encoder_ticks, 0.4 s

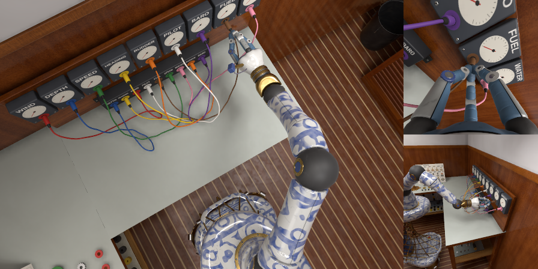R joints 47 49 18 93 -48 -46 75, 728 -288 1073, 100 0 -10, 5 -84 54, 0, tips 0 -4 148, 3 4 148, -7 4 148. Torso joints 561. Base. Camera 342 51 2018, 16 -9 -98, -50 -87 0
2584,2605,2253,3102,1501,1528,2903,0,0,-4,148,3,4,148,-7,4,148,561,0,0,2048

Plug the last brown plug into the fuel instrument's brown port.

2570,2624,2256,3068,1507,1540,2905,72,0,37,109,-42,-24,87,39,-22,90,561,0,0,2048
